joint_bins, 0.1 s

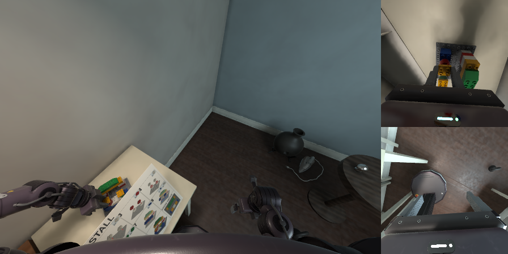R joints -42 -7 8 130 -5 -88 -5, 242 -250 118, 0 0 -100, 0 -100 0, 110. L joints 23 91 -74 107 -31 -4 46, 294 414 90, 13 -17 -98, 80 61 0, 31. Torso joints 947. Base. Camera 131 1 806, 67 -1 -75, -2 -100 0

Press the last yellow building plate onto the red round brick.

128 128 128 128 128 128 128 255 128 127 128 127 128 128 128 46 128 128 128 128
